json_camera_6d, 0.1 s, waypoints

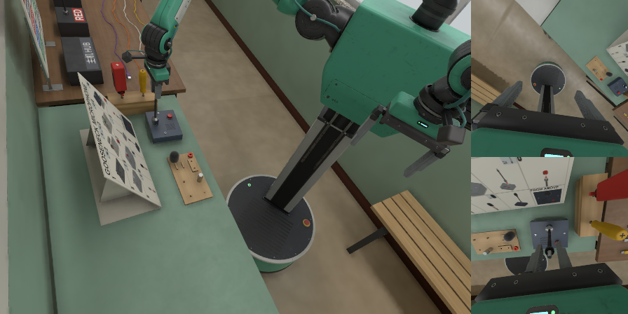R -291 -237 965, -24 60 76, -49 -75 44, 28. L 302 -5 540, -25 61 76, -83 -54 16, 110. Base. Camera 866, 25 -61 -76
{"right": {"position": [-0.291, -0.237, 0.965], "rotation": [-0.835, 0.268, -0.481, -0.493, -0.752, 0.437], "gripper": 0.028}, "left": {"position": [0.302, -0.005, 0.540], "rotation": [-0.506, 0.587, -0.633, -0.827, -0.538, 0.162], "gripper": 0.110}, "base": [0.000, 0.000, 0.000]}

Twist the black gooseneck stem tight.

{"right": {"position": [-0.291, -0.237, 0.964], "rotation": [-0.483, 0.602, -0.636, -0.841, -0.521, 0.145], "gripper": 0.028}, "left": {"position": [0.301, -0.005, 0.540], "rotation": [-0.505, 0.586, -0.633, -0.827, -0.539, 0.161], "gripper": 0.110}, "base": [0.000, 0.001, 0.000]}
